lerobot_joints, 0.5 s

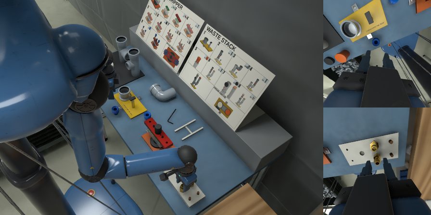R joints 32 -13 102 0 -89 -22, 311 -359 72, 0 0 -100, -17 -99 0, 36. L joints -8 -10 115 0 -105 -36, 368 173 161, 0 0 -100, -71 -71 0, 39. Torso joints 795. Base. Camera -120 -689 1204, 44 47 -77, 72 -69 0
{"right_j1.pos": 32.0, "right_j2.pos": -12.8, "right_j3.pos": 101.9, "right_j4.pos": 0.1, "right_j5.pos": -89.2, "right_j6.pos": -22.1, "right_grip.pos": 38, "left_j1.pos": -8.3, "left_j2.pos": -9.9, "left_j3.pos": 115.3, "left_j4.pos": 0.1, "left_j5.pos": -105.3, "left_j6.pos": -36.5, "left_grip.pos": 41, "t1.pos": 795.2, "forward.pos": 0.0, "left.pos": 0.0, "turn_left.pos": 0.0}

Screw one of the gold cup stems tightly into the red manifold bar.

{"right_j1.pos": 31.9, "right_j2.pos": -11.8, "right_j3.pos": 94.5, "right_j4.pos": 0.1, "right_j5.pos": -82.8, "right_j6.pos": -22.0, "right_grip.pos": 38, "left_j1.pos": -8.3, "left_j2.pos": -9.9, "left_j3.pos": 115.3, "left_j4.pos": 0.2, "left_j5.pos": -105.3, "left_j6.pos": -36.5, "left_grip.pos": 41, "t1.pos": 795.3, "forward.pos": 0.0, "left.pos": 0.0, "turn_left.pos": 0.0}
